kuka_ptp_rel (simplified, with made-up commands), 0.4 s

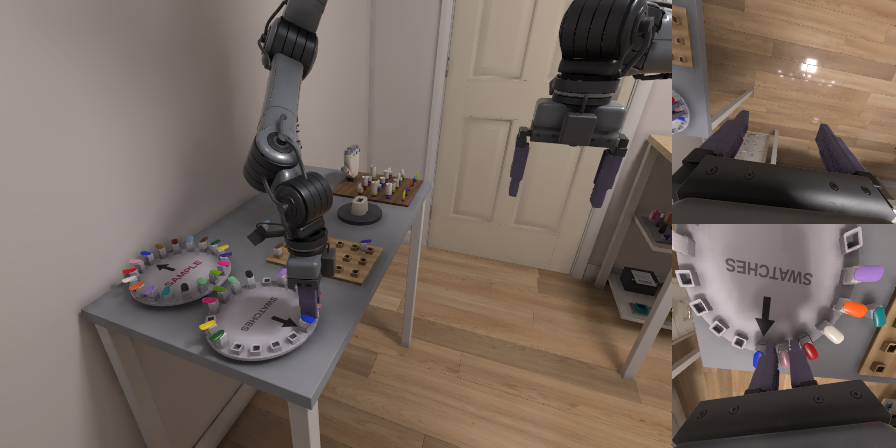R joints 3 28 -34 77 -45 -54 -32, 327 -239 41, 0 0 -100, -95 -30 0, 19. L joints -3 32 -66 130 45 -103 25, 202 100 265, 0 0 -100, 0 100 0, 94. Torso joints 742. Base. Camera 772 13 477, -81 -36 -47, -40 92 -2

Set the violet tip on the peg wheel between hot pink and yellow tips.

R: PTP_REL {A1 -2.81, A2 0.33, A3 4.63, A4 6.16, A5 -5.80, A6 -3.77, A7 2.75}
R: GRIP(26.2)
L: PTP_REL {A1 -0.06, A2 -0.01, A3 0.02, A4 -0.05, A5 0.03, A6 0.06, A7 -0.05}
